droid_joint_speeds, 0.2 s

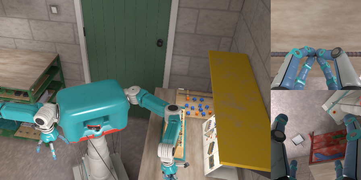R joints 152 84 -112 121 -46 91 147, 323 -269 289, 0 0 -100, 0 100 0, 126, tips 0 -73 123, 72 0 123, 0 72 123, -72 0 123. L joints 95 48 -72 68 -95 98 53, 606 268 138, 10 18 -98, 96 22 14, 7, tips 0 10 121, 11 0 122, 0 -11 122, -11 0 122. Torso joints 312. Base. Camera 1203 -177 1287, -73 29 -62, 36 93 1

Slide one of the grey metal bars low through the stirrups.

[0.00, 0.01, 0.00, 0.00, 0.00, 0.00, 0.00, 0.00, 0.000, 0.000, 0.000, 0.000, 0.000, 0.000, 0.000, 0.000, 0.000, 0.000, 0.000, 0.000, -0.28, 0.04, -0.07, 0.24, -0.12, -0.26, 0.16, 1.00, 0.000, 0.000, 0.000, 0.000, 0.000, 0.000, 0.000, 0.000, 0.000, 0.000, 0.000, 0.000, 0.000, 0.000, 0.000, 0.00]
